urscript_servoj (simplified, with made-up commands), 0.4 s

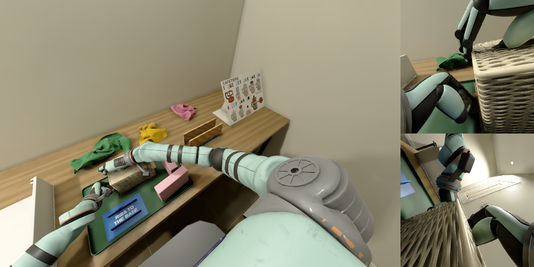R joints 45 20 -48 77 92 -30 -58, 526 79 919, 44 44 -78, 3 86 50, 6, tips 13 31 104, 17 48 106, 4 52 105. L joints 34 39 -57 95 15 -49 122, 513 98 837, 24 -57 -79, -95 -31 -6, 0, tips 18 -36 68, 15 -37 103, 5 -37 62. Torso joints 313. Base. Head -36 43. Camera 87 -48 1445, 55 -43 -71, -59 -81 3
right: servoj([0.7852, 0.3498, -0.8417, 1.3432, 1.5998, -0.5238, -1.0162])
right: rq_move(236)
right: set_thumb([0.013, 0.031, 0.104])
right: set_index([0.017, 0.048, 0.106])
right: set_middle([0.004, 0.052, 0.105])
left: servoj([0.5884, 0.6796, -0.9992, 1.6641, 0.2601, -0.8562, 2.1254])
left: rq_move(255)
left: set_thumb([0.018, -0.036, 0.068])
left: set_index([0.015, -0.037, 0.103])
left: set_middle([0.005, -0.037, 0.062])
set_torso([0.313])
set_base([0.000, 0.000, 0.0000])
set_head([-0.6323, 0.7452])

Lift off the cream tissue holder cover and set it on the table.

right: servoj([0.8095, 0.3722, -0.8471, 1.3809, 1.5608, -0.5344, -0.9280])
right: rq_move(255)
right: set_thumb([0.015, 0.055, 0.093])
right: set_index([0.016, 0.028, 0.097])
right: set_middle([0.004, 0.042, 0.101])
left: servoj([0.5850, 0.6670, -1.0079, 1.6383, 0.2523, -0.8463, 2.1226])
left: set_thumb([0.017, -0.037, 0.068])
left: set_index([0.014, -0.043, 0.105])
left: set_middle([0.005, -0.036, 0.062])
set_torso([0.312])
set_base([0.000, 0.000, -0.0004])
